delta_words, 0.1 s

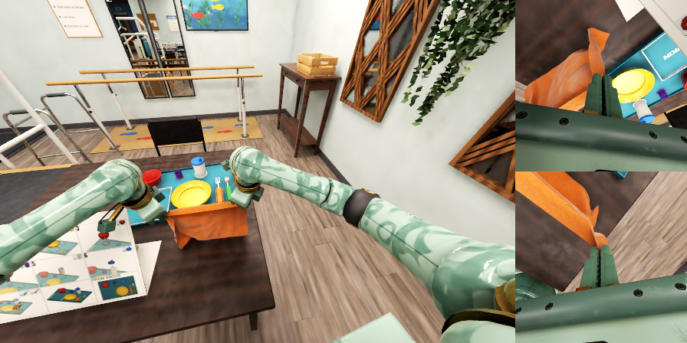R -36 449 371, -7 97 24, 45 -18 87, 2. L -300 449 321, -2 96 26, -75 -19 64, 2. Base. Head -18 40. Camera 677, 0 64 77, 100 0 0

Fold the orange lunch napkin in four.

R right 15 down 39 near 34 tipnear 3 cw 1 tipright 2 open 2 L left 1 down 39 near 38 tipnear 3 ccw 1 tipleft 1 close 2 B500500500
